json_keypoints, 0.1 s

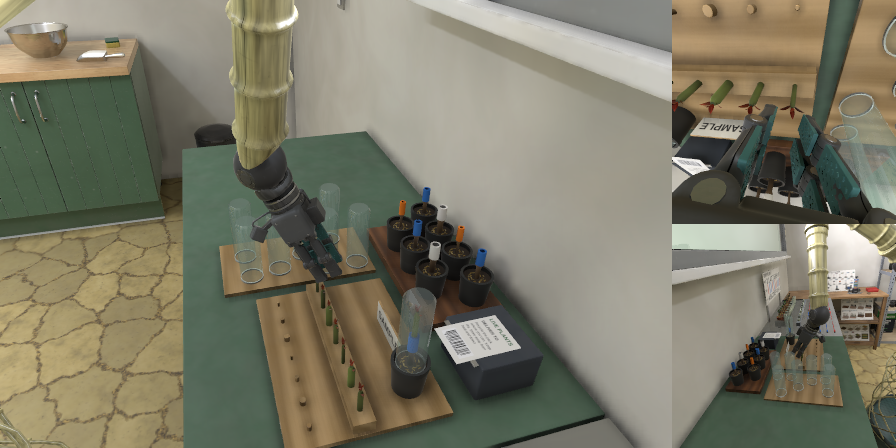R 667 -326 100, 28 -37 -89, 81 59 1, 28. Base. Camera 133 -760 644, 66 51 -55, 62 -79 1
{"arm": {"points": [633.9, -281.7, 205.8, 648.0, -340.4, 99.4, 686.6, -312.2, 99.7]}, "base": [0.0, 0.0, 0.000]}

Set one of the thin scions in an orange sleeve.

{"arm": {"points": [633.2, -281.6, 187.0, 647.5, -340.2, 80.6, 686.1, -312.0, 81.0]}}
